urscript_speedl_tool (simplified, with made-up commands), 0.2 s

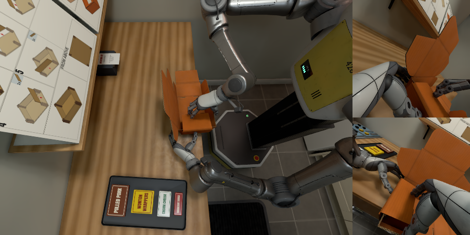R 151 710 275, 8 99 -12, -100 8 -1, 102, tips 9 -7 134, 25 109 135, 7 112 135, -12 109 132. L 63 748 202, 25 32 92, 97 -12 -22, 81, tips 11 -2 134, 24 -100 136, 7 -99 135, -12 -100 131. Base. Camera 814, 3 94 34, 100 -3 0

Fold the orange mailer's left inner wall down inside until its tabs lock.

right: speedl(in_tool([-0.003, -0.006, 0.011, -0.06, 0.11, -0.01]), a=5)
right: rq_move(4)
right: set_thumb([0.000, 0.000, 0.000])
right: set_index([0.000, 0.000, 0.000])
right: set_middle([0.000, -0.006, 0.006])
right: set_ring([0.000, 0.000, 0.000])
left: speedl(in_tool([0.000, 0.000, 0.000, 0.00, 0.00, 0.00]), a=5)
left: rq_move(55)
left: set_thumb([0.000, 0.000, 0.000])
left: set_index([0.000, 0.000, 0.000])
left: set_middle([0.000, 0.000, 0.000])
left: set_ring([0.000, 0.000, 0.000])
set_base([0.000, 0.000, 0.00])
